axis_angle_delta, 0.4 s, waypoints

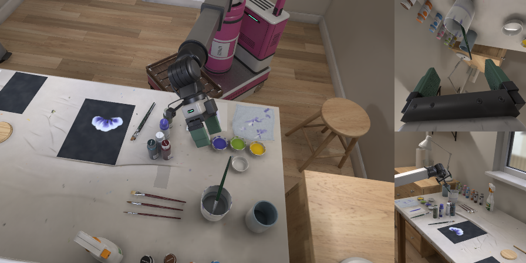R 747 778 240, 8 78 -62, -76 -35 -54, 94. Camera 1020 1023 819, -37 -40 -84, -79 61 6

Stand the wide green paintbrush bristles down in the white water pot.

done
